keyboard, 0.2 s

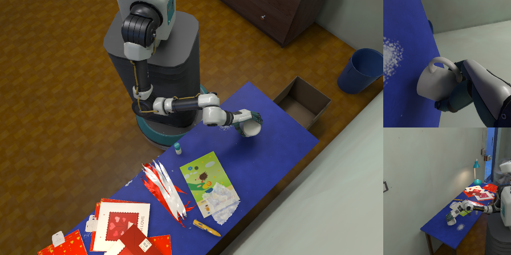R 208 1120 464, 54 75 -39, 71 -16 68, 71, tips 17 6 125, 21 93 125, 4 91 125, -13 88 122, -28 88 110. Camera 1205, -4 92 39, 100 5 0

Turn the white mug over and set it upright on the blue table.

> a5 f2 s4 i7 e2 j2 x15
